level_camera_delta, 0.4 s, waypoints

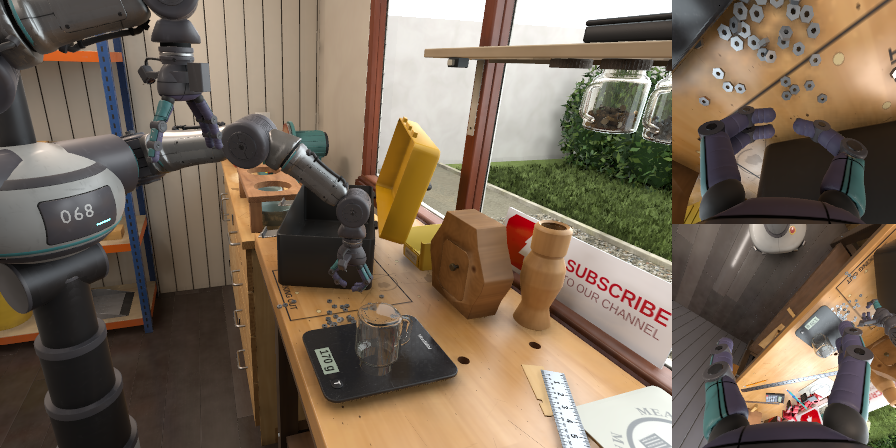R -183 104 511, 0 100 0, 46 0 89, 83, tips 0 -50 96, 8 49 97, -8 49 97. L 40 421 716, 0 100 0, -92 0 39, 13, tips 0 13 84, 8 -12 85, -8 -12 85. Camera 462, 1 37 93, 100 -3 0

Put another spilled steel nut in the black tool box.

R500500500 L497543501500488500501t500500500i500500500m500500500
